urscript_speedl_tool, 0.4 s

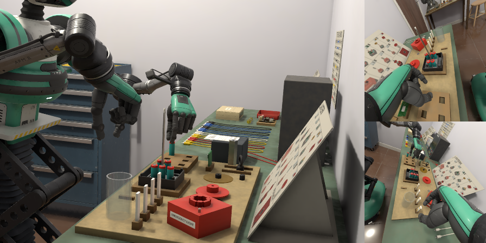R -137 203 909, -13 98 11, 67 0 74, 13, tips 15 27 124, 15 67 126, 7 43 74, -10 40 66, -22 39 59. L -20 316 1369, -18 98 -7, -26 2 96, 15, tips 16 -26 124, 15 -68 126, 6 -44 71, -10 -41 64, -22 -39 56. Base. Camera 438, 1 19 98, 100 -4 0

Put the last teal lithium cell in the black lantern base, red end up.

speedl(in_tool([0.000, 0.000, 0.000, 0.00, 0.00, 0.00]), a=5) # right
rq_move(221) # right
set_thumb([0.000, 0.000, 0.000]) # right
set_index([0.000, 0.000, 0.000]) # right
set_middle([0.000, 0.000, 0.000]) # right
set_ring([0.000, 0.000, 0.000]) # right
set_little([0.000, 0.000, 0.000]) # right
speedl(in_tool([-0.064, 0.221, -0.018, -0.01, 0.02, -0.01]), a=5) # left
rq_move(215) # left
set_thumb([0.000, 0.000, 0.000]) # left
set_index([0.000, 0.000, 0.000]) # left
set_middle([0.000, -0.001, 0.003]) # left
set_ring([0.000, 0.000, 0.005]) # left
set_little([0.002, 0.000, 0.004]) # left
set_base([0.000, 0.000, 0.000])
